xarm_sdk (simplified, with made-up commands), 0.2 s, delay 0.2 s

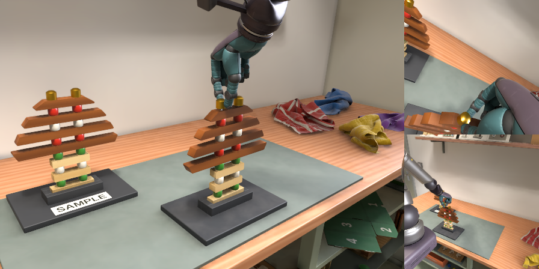R 468 107 247, 0 1 -100, 96 -26 -1, 2, tips 15 35 124, 16 60 125, 7 45 71, -10 41 63, -22 41 57. Base. Camera 29 537 394, 71 -62 -33, -64 -77 4
arm.set_servo_cartesian([467.7, 106.6, 246.7, -179.6, -0.3, 74.7])
arm.set_gripper_position(20)
arm.move_thumb(15.0, 35.1, 124.2)
arm.move_index(16.2, 59.9, 124.7)
arm.move_middle(6.8, 44.8, 71.0)
arm.move_ring(-10.1, 41.2, 63.4)
arm.move_little(-21.6, 40.8, 57.1)
base.move(0.0, 0.0, 0.0)

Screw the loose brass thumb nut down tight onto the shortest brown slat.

arm.set_servo_cartesian([467.8, 106.9, 247.2, -179.7, -0.3, 74.7])
arm.set_gripper_position(106)
arm.move_thumb(12.7, 28.9, 124.2)
arm.move_index(17.6, 66.5, 124.7)
arm.move_middle(6.8, 44.8, 70.2)
arm.move_ring(-10.2, 41.1, 63.2)
arm.move_little(-21.1, 40.9, 56.7)
base.move(0.0, 0.2, 0.0)
